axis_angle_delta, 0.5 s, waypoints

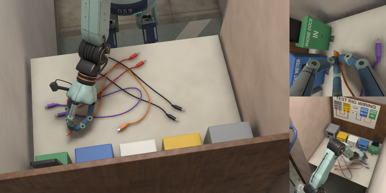R 563 -246 51, 65 -41 -64, -55 33 -76, 3, tips 0 -7 145, 10 4 147, -10 4 146. Base. Camera 1126 -98 1328, -44 6 -90, 16 99 -1

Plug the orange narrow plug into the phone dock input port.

position: 0.1 -0.4 1.2; rotation: -0.87 0.33 0.37 10.6; gripper: 0.0; thumb: 0.0 0.4 -0.2; index: -0.9 -0.3 -0.4; middle: 0.8 -0.3 -0.4
base: 0.0 0.0 0.0
